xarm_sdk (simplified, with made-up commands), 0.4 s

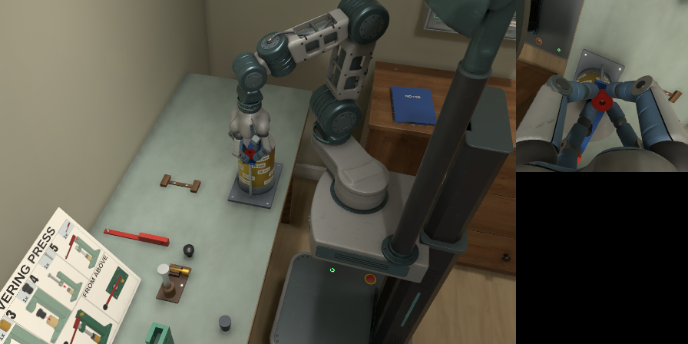R 368 8 1005, 0 0 -100, 94 -35 0, 22, tips 0 -20 156, 20 0 157, 0 21 157, -20 0 156. Base. Camera 109 864 1878, 18 -66 -73, -96 -27 0
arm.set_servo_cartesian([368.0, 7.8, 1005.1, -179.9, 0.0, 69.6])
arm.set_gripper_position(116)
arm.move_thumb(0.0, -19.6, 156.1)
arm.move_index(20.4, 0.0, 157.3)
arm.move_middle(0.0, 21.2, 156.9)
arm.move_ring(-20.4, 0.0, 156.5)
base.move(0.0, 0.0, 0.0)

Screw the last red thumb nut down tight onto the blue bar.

arm.set_servo_cartesian([369.4, 7.4, 1006.0, -179.9, 0.1, 15.5])
arm.set_gripper_position(36)
arm.move_thumb(0.0, -5.4, 148.3)
arm.move_index(-5.5, 0.0, 142.1)
arm.move_middle(0.0, -4.7, 142.4)
arm.move_ring(3.0, 0.0, 143.3)
base.move(0.0, 0.1, 0.0)
